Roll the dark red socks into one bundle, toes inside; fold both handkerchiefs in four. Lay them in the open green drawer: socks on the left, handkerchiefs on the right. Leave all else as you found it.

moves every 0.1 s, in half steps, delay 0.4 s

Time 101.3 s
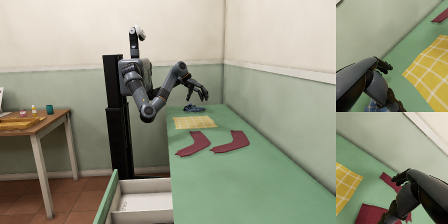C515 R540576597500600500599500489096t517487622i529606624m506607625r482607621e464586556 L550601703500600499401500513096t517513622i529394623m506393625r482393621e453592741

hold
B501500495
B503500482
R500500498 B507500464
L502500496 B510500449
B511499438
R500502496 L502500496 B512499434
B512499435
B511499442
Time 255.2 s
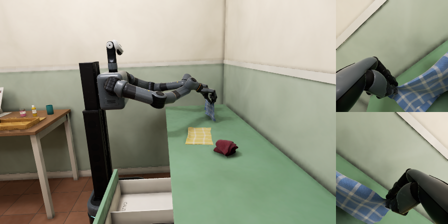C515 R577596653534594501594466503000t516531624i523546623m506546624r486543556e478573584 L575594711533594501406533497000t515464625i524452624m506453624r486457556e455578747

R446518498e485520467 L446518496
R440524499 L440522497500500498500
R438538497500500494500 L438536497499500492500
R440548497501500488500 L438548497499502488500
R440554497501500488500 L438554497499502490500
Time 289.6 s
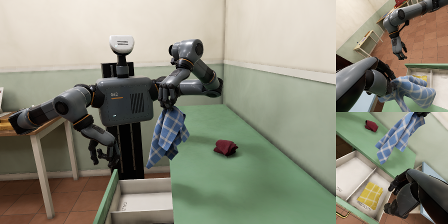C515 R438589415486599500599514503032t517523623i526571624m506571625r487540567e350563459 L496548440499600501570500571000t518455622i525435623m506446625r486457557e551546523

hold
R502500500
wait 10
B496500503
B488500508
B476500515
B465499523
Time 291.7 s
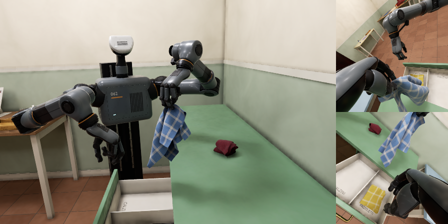C515 R440590423486599500599514507032t517523623i526571624m506571625r487540567e351563465 L497548451499600501567500574000t518455622i525435623m506446625r486457557e549546537

B435498541
B437498540
B441498537
B447498533
B454499528
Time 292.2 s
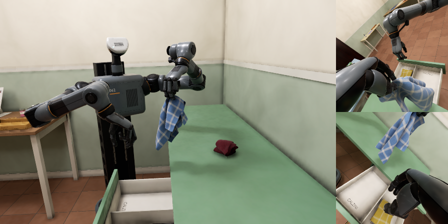C515 R446589456486599497597514521032t517523623i526571624m506571625r487540567e351563483 L498548492499600501556500583000t518455622i525435623m506446625r486457557e537546584

B464499521
B474499515
R502504494 L503504492 B485500509
B495500504
B500500507
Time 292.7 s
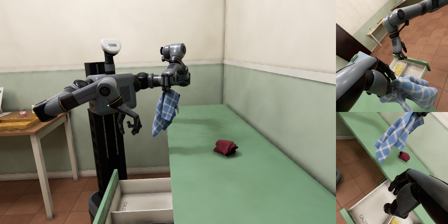C515 R447589488487599495593514534032t517523623i526571624m506571625r487540567e349563501 L493548531499600500544500590000t518455622i525435623m506446625r486457557e519546626

L502502496 B501500518
B501500532
R502496506 B500500543
L503498508 B500500552
R502500502 B500500559
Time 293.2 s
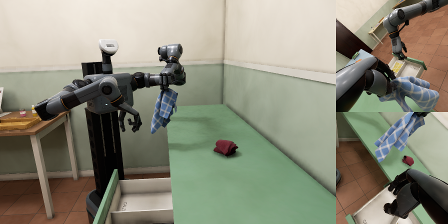C515 R446589495487599495592514537032t517523623i526571624m506571625r487540567e349563505 L492548539499600500540500591000t518455622i525435623m506446625r486457557e514546637

B500500565
L500500500 B500500570
B500500574
R500498504 B500500578
B500500579
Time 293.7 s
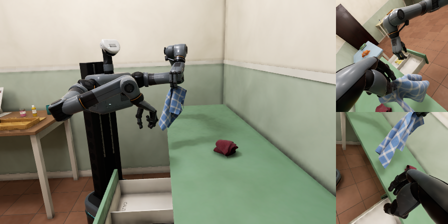C515 R468589507488599493584514552032t517523623i526571624m506571625r487540567e370563501 L505548558499600500525500597000t518455622i525435623m506446625r486457557e511546658

R500500500 L500500502 B500500579
B500500576
L498498500 B500500571
B500500566
B500500560
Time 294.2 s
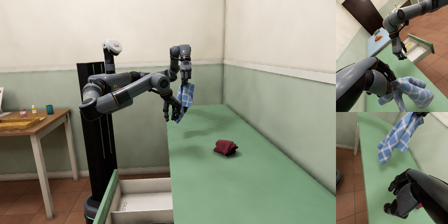C515 R499589535490599489566514573032t517523623i526571624m506571625r487540567e407563501 L521548594499600500497500600000t518455622i525435623m506446625r486457557e498546691

B500500551
L500500498 B500500541
B500500532
R498500496 B500500522
L500498496 B500500511
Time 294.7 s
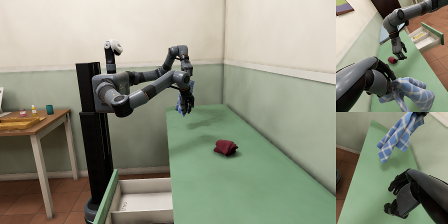C515 R520589568493599487545514588032t517523623i526571624m506571625r487540567e440563511 L525548631499600500470500595000t518455622i525435623m506446625r486457557e478546718

R500500496
R500500496 L500500496
hold
hold
hold
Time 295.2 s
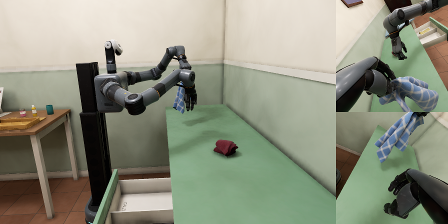C515 R526589583495599486535514593032t517523623i526571624m506571625r487540567e453563517 L524548646499600500460500592000t518455622i525435623m506446625r486457557e468546728

hold
hold
R502500502502502502500 L504496504500494500500
R507500507506506503500 L511492511498488498500
R511500513510510505500 L517490517498484496500
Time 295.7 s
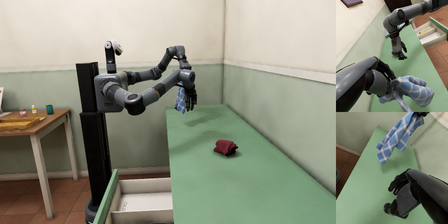C515 R526589582495599487535514593032t517523623i526571624m506571625r487540567e452563517 L524548645499600500460500592000t518455622i525435623m506446625r486457557e468546727

R513500517513514507500 L522488522498478496500
R516500519515518509500 L526482526498472496500
R520502522519522510500 L529480530498468494500
R522502524521524510500 L531480532496466494500
R522502526523524510500 L533480531496466494500
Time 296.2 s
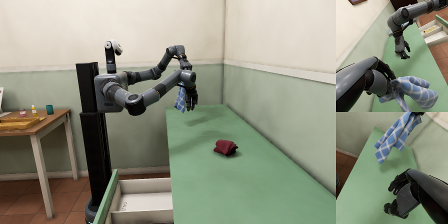C515 R527589583492599491539511592032t517523623i526571624m506571625r487540567e453564518 L526547647501600499453501588000t518455622i525435623m506446625r486457557e467546728

R522502526523524512500 L533478531498466494500
R520502526521524512500 L531480532498466494500
R522502524521524510500 L531478534496466494500
R522502526523524510500 L531478532496466494500
R520504526523524512500 L533480531498466494500
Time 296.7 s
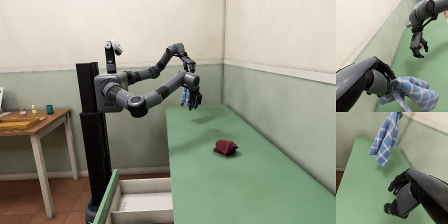C515 R532590591482598512556500583032t517523623i526571624m506571625r487540567e455568521 L535541655506600496429507570000t518455622i525435623m506446625r486457557e465543731

R520504524521524512500 L533480531498466494500
R522502524521524510500 L531480530498468494500
R520504526523524510500 L528480528498470494500
R520504526523524510500 L524486522498474496500
R520502526523524512500 L517488517498480496500
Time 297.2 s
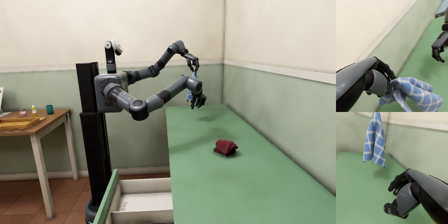C515 R538590599477590536574492567032t517523623i526571624m506571625r487540567e456573524 L544536664511599496411512543000t518455622i525435623m506446625r486457557e464540732

R520504524521524512500 L513492513500486498500
R520506526521526512500 L509494509500490498500
R520504528521526510500
R518504527521524510500
R518504527523524512500
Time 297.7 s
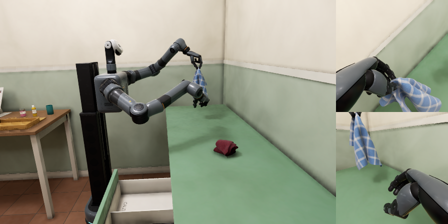C515 R544591607478578559588490546032t517523623i526571624m506571625r487540567e456578526 L551531671516599497403517518000t518455622i525435623m506446625r486457557e465538730

R518504527523524512500
R516504525519522510500
R514504521517520509500
R511504517512516505500
R509502511508510503500
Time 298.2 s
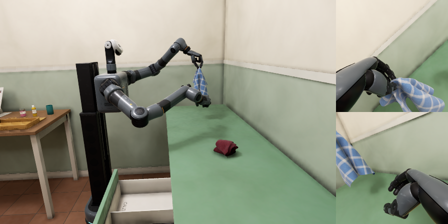C515 R550591615486562578597494523032t517523623i526571624m506571625r487540567e455584529 L553530672517598497403517514000t518455622i525435623m506446625r486457557e465538730

R507502507506508503500
R504502506506506503500
hold
hold
hold
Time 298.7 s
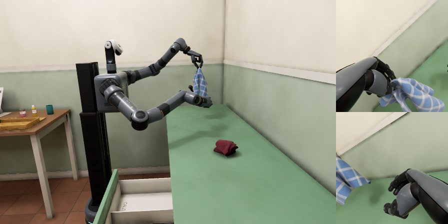C515 R554592621495549587600499506032t517523623i526571624m506571625r487540567e455589533 L553530672517598497403517514000t518455622i525435623m506446625r486457557e465538730

hold
hold
hold
hold
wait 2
R493502517500502500500t500495500i500505500m500505500
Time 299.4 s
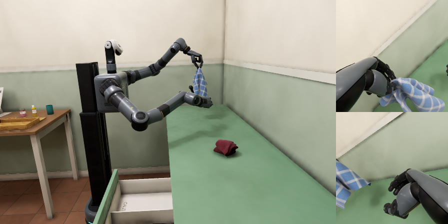C515 R554592621497547588600500504032t517523623i526571624m506571625r487540567e455590534 L553530672517598497403517514000t518455622i525435623m506446625r486457557e465538730

R485506533502504500500
R478510550504504500500
R473512562504506500500
R470514575504508500500
R466516579506508500500
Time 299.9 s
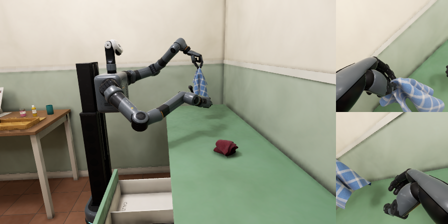C515 R553592624498547588600500503037t517520623i526573624m506574625r487540567e455590534 L553530672517598498403517514000t518455622i525435623m506446625r486457557e465538730

R470514571506506502500
R475510558504504500500
R482508546502504500500
R486508531502504500500
R493504517
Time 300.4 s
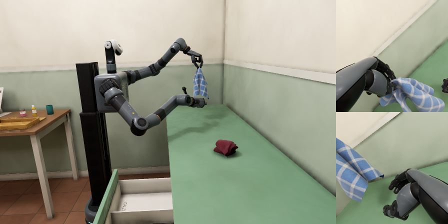C515 R545596643503543590600500497042t517518623i526576624m506576625r487540567e452601544 L553530672517598498403517514000t518455622i525435623m506446625r486457557e465538730

hold
hold
hold
hold
R497500516
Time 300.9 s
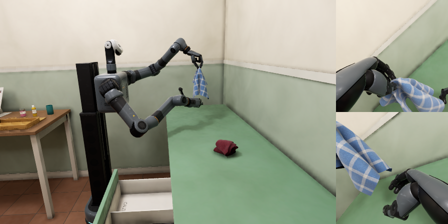C515 R542597652506541591600500494042t517518623i526576624m506576625r487540567e450607554 L553530672517598497403517514000t518455622i525435623m506446625r486457557e465538730

R497498532
R498494546502498502500
R500490552e517496535
R502476544e521490530
R504464530e522488522
R505464516 Le494494504
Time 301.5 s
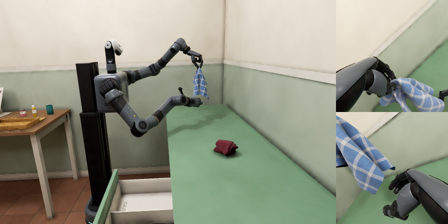C515 R541597656505541591600500494042t517518623i526576624m506576625r487540567e450608556 L553530672517598498403517514000t518455622i525435623m506446625r486457557e465538730

R505470510
R502482504
R500494502
hold
hold
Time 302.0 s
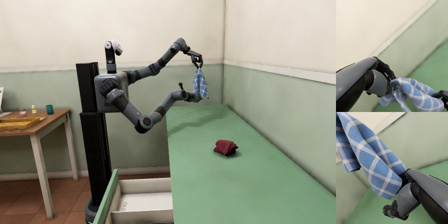C515 R542589665504540591600500495042t517518623i526576624m506576625r487540567e456605564 L553530672517598498403518514000t518455622i525435623m506446625r486457557e465537730

hold
Rt500506500i500496500m500495500
hold
Ri500496500m500495500
Rt500504500i500496500m500495500
Rt500504500i500496500m500495500
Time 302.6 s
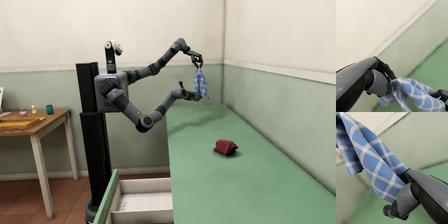C515 R543588666504540591600500495041t517518623i526576624m506576625r487540567e457604564 L553530672517598497403517514000t518455622i525435623m506446625r486457557e465537730

Ri500496500m500495500
Rt500504500i500496500m500495500
Rt500504500i500496500m500495500
Rt500504500i500496500m500495500
Rt500504500i500496500m500495500
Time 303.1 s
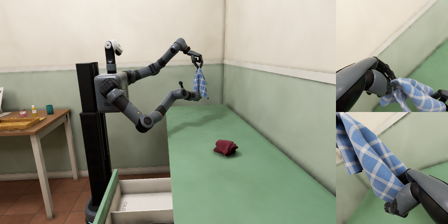C515 R543588666504540591600500495026t517526624i525569624m506567625r487540567e457604564 L553530672517598497403517514000t518455622i525435623m506446625r486457557e465537730

Rt500504500i500496500m500495500
Rt500504500i500496500m500495500
Rt500504500i500496500m500495500
Rt500504500i500495500m500495500
Rt500504500i500495500m500494500
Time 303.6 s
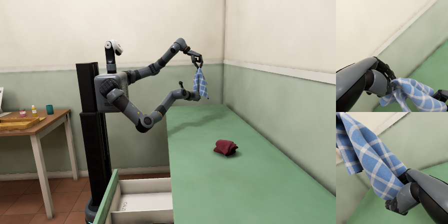C515 R543588666504540591600500495013t517531624i525563624m506560625r487540567e457604564 L553530672517598497403517514000t518455622i525435623m506446625r486457557e465537730

Rt500505500i500495500m500494500
Rt500505500i500495500m500495500
Rt500505500i500495500
Rt500506500i499494500m500497499
Rt500507500i499494499
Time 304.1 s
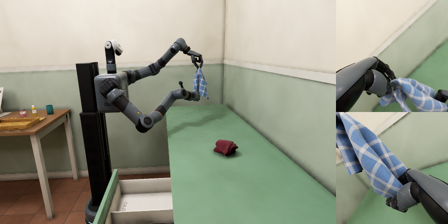C515 R543588666504540591600500495000t517537624i524556625m506551625r487540567e457604564 L553530672517598497403517514000t518455622i525435623m506446625r486457557e465537730

Rt501512496i499493497m500494496r500500499
Rt502521492i499488496m500490494r500500497
Rt503527489i499485494m500487493
Rr500500497
Rr500500497
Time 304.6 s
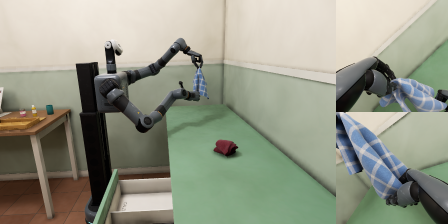C515 R543588666504540591600500495000t516538626i524553626m506550626r487540567e457604564 L553530672517598497403517514000t518455622i525435623m506446625r486457557e465537730

Rm500490494r500500497
Rr500500497
Rr500500497
hold
Rr500501497
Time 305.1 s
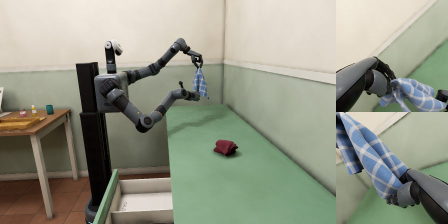C515 R543588666504540591600500495000t516541625i524553626m506547625r487541562e457604564 L553530672517598497403517514000t518455622i525435623m506446625r486457557e465537730

R498498498 L502500500
R493486493498496502500 L506504505494498500500
R487470485494492504500r500501499 L513508513488496501500
R480454478490488505500 L520514520482496501500
R476442472489484507500 L524518522478494502500
R471432468487482509500r500501500 L526524526474492500500
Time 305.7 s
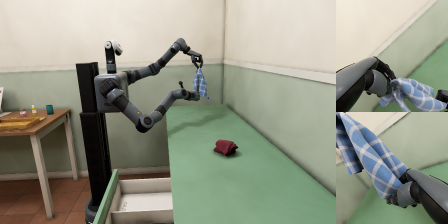C515 R542588666504540591600500495000t516541625i524553626m506547625r487541557e457604564 L553530672517598497403517514000t518455622i525435623m506446625r486457557e465537730

R469422464485480509500 L528528528470492500500
R471416468483478509500 L524530524468492503500
R478414474483476511500 L520532520470492502500
R486416479483478511500 L513532515470490500500
R491418483485480509500 L509532509470490500500
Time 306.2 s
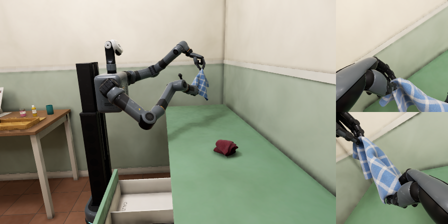C515 R537575659492548587600507506000t516541625i524553626m506547625r486543556e463595556 L558535677517597481402518506000t518455622i525435623m506446625r486457557e463542733

R491424487487482509500 L504532506474494502500
R493436491489484507500 L502526504478496502500
R497454492490488505500 L502520504484496501500
R498468494494492504500 L500514502490496501500
R498482496496496502500 L500506500t499499499i500499501m500503498r500501502
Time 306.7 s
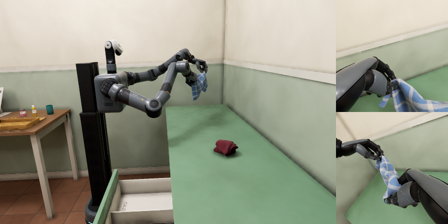C515 R531553652471558576596518523000t516541625i524553626m506547625r486543556e474576554 L563543681518587455402516492000t518455622i525435623m506446626r486457557e459550737

Lt499512501i500497501m500492499r500501505
Lt498520501i500495501m500485499r500503507
L500500500t498521501m500484499r500502507
Lt499512500m500491500r500501505
Lt500505500
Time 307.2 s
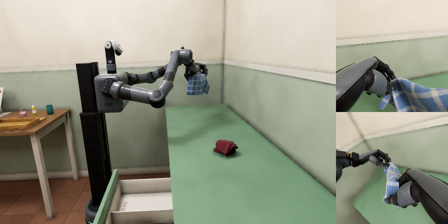C515 R530542650461562568592525531000t516541625i524553626m506547625r486543556e478564557 L564548681519581444402514487000t518455622i525435624m506446626r486458557e456555739

hold
hold
Lr500500501
hold
hold
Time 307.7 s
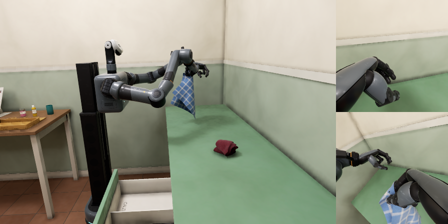C515 R530542649461562568592525531000t516541625i524553626m506547625r486543556e478564557 L564548681519581444402514487029t516476623i526430625m506430624r487460566e456555739

hold
hold
R500498502498496498500 L495510512496500500500t500501500i500499500m500499500
R502496502494494495500 L490524525492502503500
R502492504487492491500 L485538539488504505500
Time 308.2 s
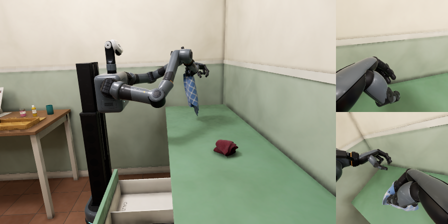C515 R530542649461562568592525530000t516541625i524553626m506547625r486543556e478564557 L564548681519581444402514487030t517477623i526430625m506430624r487460567e456555739

R500490506483490487500 L482546550486506505500
R500490506481488484500 L479554560486508505500e456514528
R500488506476486480500 L475560566485508507500
R500488504474486478500 L475560568483508509500
R500488506472486478500 L477558566485508509500
